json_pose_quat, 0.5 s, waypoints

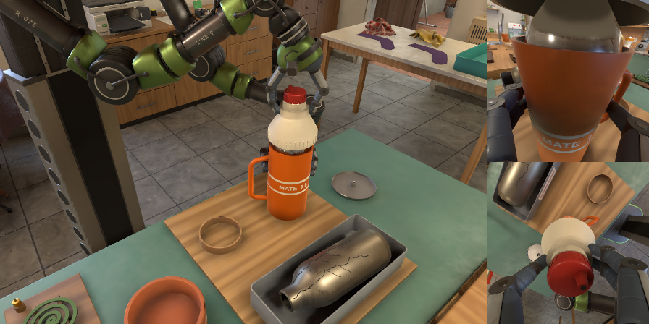R 611 155 1173, 0 0 -100, -91 -41 0, 56, tips 0 -35 145, 12 37 147, -12 38 147. L 607 155 1003, 55 -81 -19, -83 -56 0, 96, tips 0 55 145, 12 -58 146, -12 -58 146. Base. Camera 936 -453 1520, -49 64 -59, 80 60 -1
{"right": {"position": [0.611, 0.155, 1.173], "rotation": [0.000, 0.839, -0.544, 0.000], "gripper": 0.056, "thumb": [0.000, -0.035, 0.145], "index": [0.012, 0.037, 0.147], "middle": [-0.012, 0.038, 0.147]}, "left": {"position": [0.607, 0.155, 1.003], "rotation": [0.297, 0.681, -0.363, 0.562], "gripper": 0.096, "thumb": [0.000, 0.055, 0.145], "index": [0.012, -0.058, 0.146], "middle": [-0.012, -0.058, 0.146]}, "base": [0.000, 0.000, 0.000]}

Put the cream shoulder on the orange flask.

{"right": {"position": [0.611, 0.154, 1.160], "rotation": [-0.001, 0.839, -0.544, 0.000], "gripper": 0.041, "thumb": [0.000, -0.011, 0.138], "index": [0.012, 0.015, 0.142], "middle": [-0.012, 0.016, 0.142]}, "left": {"gripper": 0.081, "thumb": [0.000, 0.028, 0.144], "index": [0.012, -0.034, 0.147], "middle": [-0.012, -0.034, 0.147]}, "base": [-0.001, 0.000, 0.000]}
